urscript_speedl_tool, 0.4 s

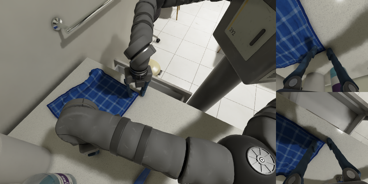R 22 554 325, 0 100 0, 98 0 17, 37. L -139 553 97, -10 99 -3, 33 0 -94, 37. Camera 1471, 4 86 51, 100 -5 0

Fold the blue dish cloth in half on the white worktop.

speedl(in_tool([-0.002, -0.018, 0.004, 0.00, 0.00, 0.00]), a=5) # right
rq_move(236) # right
speedl(in_tool([0.002, -0.018, 0.003, 0.00, -0.01, 0.00]), a=5) # left
rq_move(245) # left
